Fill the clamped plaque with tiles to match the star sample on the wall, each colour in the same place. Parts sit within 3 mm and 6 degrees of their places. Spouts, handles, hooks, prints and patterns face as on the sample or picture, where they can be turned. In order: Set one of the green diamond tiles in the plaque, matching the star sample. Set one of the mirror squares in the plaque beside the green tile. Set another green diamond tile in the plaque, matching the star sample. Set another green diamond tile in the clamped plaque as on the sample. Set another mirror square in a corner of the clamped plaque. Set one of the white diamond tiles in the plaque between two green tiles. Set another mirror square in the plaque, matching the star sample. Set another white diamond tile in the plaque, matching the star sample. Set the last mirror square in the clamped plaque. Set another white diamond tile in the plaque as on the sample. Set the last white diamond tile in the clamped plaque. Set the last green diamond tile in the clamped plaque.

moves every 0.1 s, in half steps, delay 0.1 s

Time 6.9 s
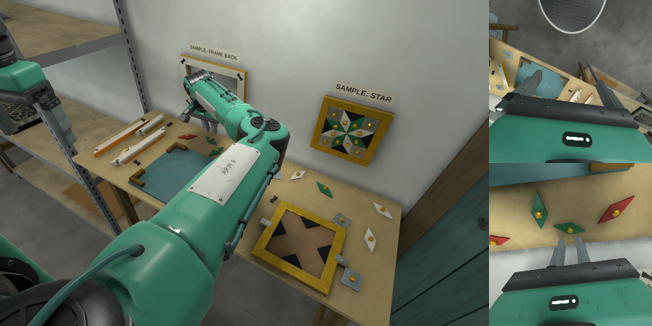C542 R470635441510597524408500539022e510573346 L411567339500600500402500518110e323519368

R499520498
R499518498
R499516498
hold
R499500498
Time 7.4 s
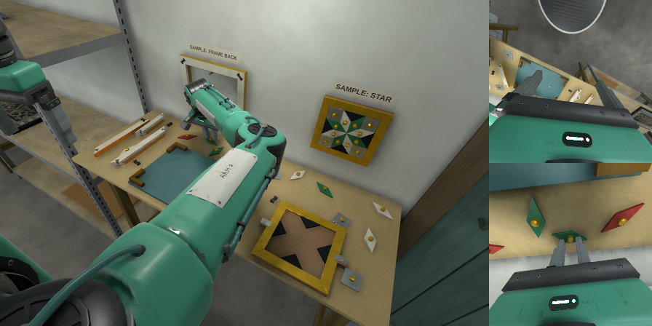C542 R470642441510597524407500538022e509576346 L411567339500600500402500518110e323519368

R501498497500500500478
hold
hold
R499498498
R499494498
R499476498
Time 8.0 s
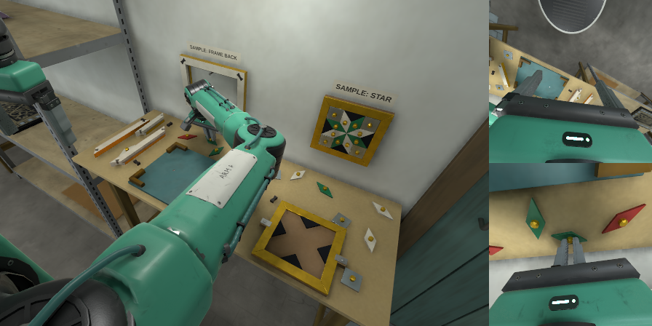C542 R470642441510597524407500538011e508576346 L411567339500600500402500518110e323519368

R501456495
R510446482
R521446466500502500500
R538454447e567478471
R548466429500502500500e582484457
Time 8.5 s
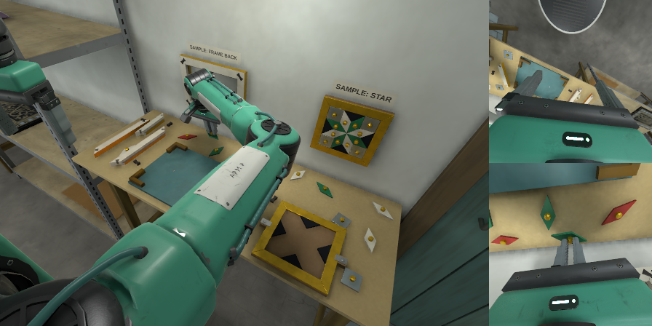C542 R472631437510597524408500539011e514572344 L411567339500600500402501518110e323519368

R557480416499502498500e585492448
R558490411499504498500e583500440
R558496411e580500435
R559500412498502501500e574498434
R559502412498502501500
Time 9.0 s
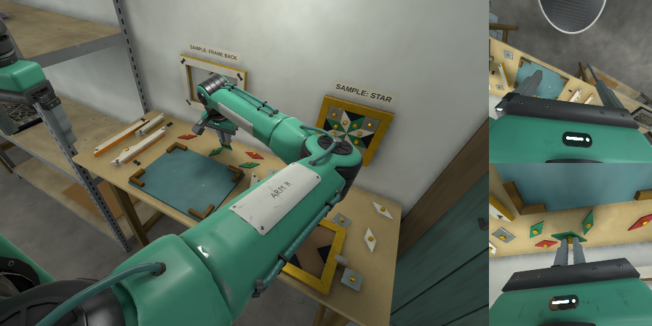C542 R487627415511596525409500541011e537570329 L411567339500600500402500518110e323519368

R560502410497504499500
R558500411
R558498411500502500500
R559500412500502500500
R559500412500504500500
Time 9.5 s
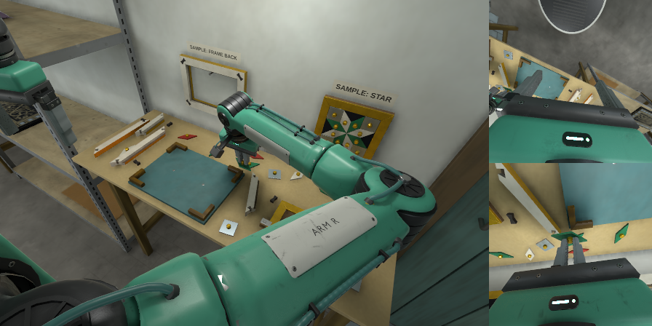C542 R503627392511596524410500543011e555569309 L411567339500600500402500518110e323520368

R557498413
R556498412e537484412
R556500412497502499500e535476408
R555498413498504501500e529482405
R555498413500504500500e524482401
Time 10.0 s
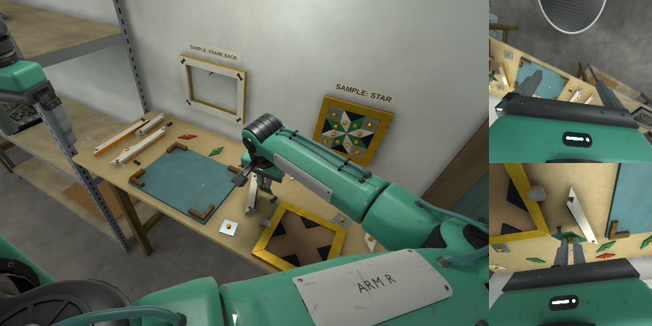C542 R519627369512597523411500545011e567565284 L411567339500600500402500518110e323520368

R556500415
R555504417499502498500
R549512423
R538524439500504500500
R526534458
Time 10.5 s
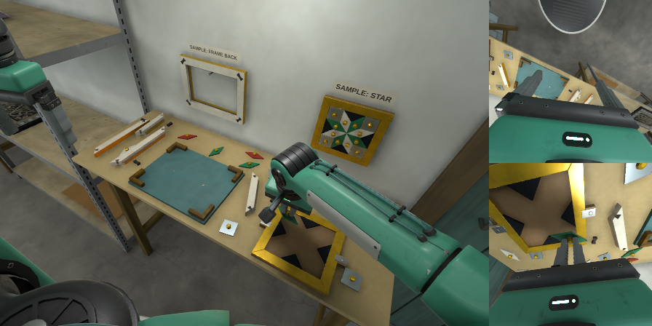C542 R534630348512596523412500547011e571560257 L411567339500600500402500518110e323520368

R513534478
R505526492
R499514498
hold
hold
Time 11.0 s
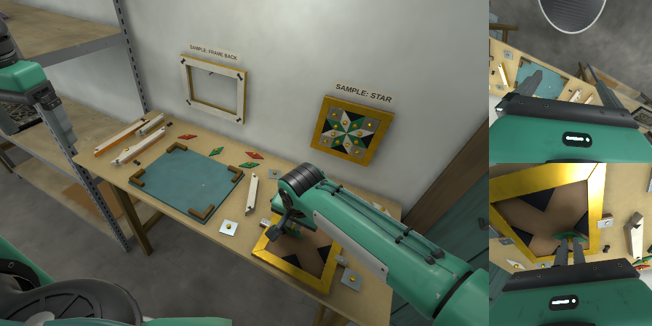C542 R536637344512597523412500548011e571559251 L411567339500600500402500518110e323520368

hold
hold
hold
R496496500
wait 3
R497502499500498500500
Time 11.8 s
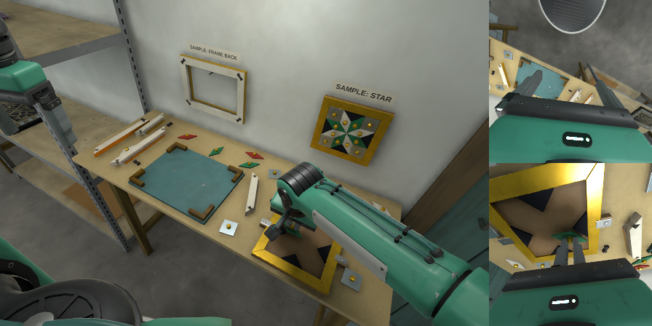C542 R536636344512597523412500548011e571560251 L411567339500600500402500518110e323520368

R497506502
R497508502500498500500
R497508499
R497508499
R497506499
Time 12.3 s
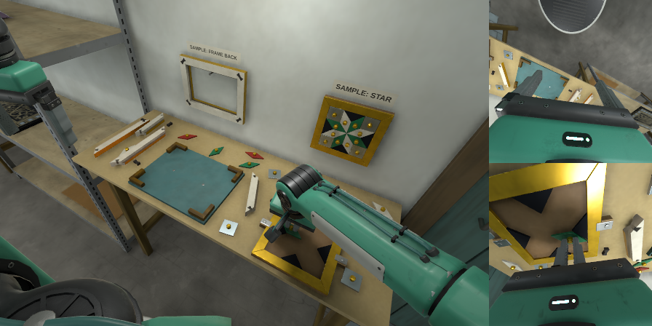C542 R536639345512597523411500546011e571560252 L411567339500600500402500518110e323520368

R497502499
hold
hold
R499498498500500500511
hold
hold
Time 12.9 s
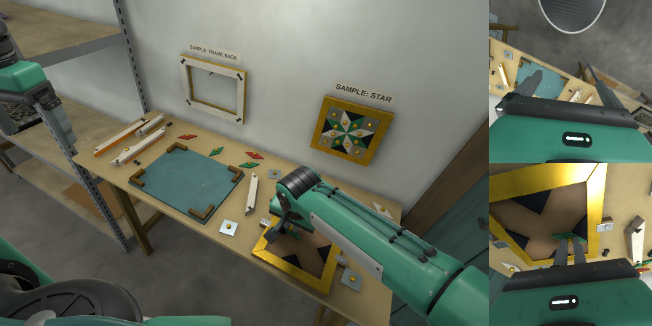C542 R536640345512597523411500546021e571560252 L411567339500600500402500518110e323520368

R497498499
R497490499
R497476499
R496462509
R494456529498500501500
R491460555494500501500
